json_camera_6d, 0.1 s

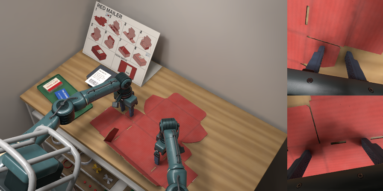R 96 255 1547, -1 65 76, -62 59 -51, 110. L -79 78 1694, 6 69 73, -75 -45 48, 45. Base. Camera 2141, 1 -64 -76
{"right": {"position": [0.096, 0.255, 1.547], "rotation": [0.781, 0.484, -0.395, -0.624, 0.591, -0.510], "gripper": 0.110}, "left": {"position": [-0.079, 0.078, 1.694], "rotation": [-0.654, 0.574, -0.493, -0.755, -0.447, 0.480], "gripper": 0.045}, "base": [0.000, 0.000, 0.000]}

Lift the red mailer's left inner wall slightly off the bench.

{"right": {"position": [0.093, 0.261, 1.554], "rotation": [0.786, 0.482, -0.386, -0.617, 0.591, -0.520], "gripper": 0.110}, "left": {"position": [-0.070, 0.087, 1.694], "rotation": [-0.660, 0.567, -0.494, -0.749, -0.439, 0.497], "gripper": 0.044}, "base": [0.000, 0.000, -0.001]}
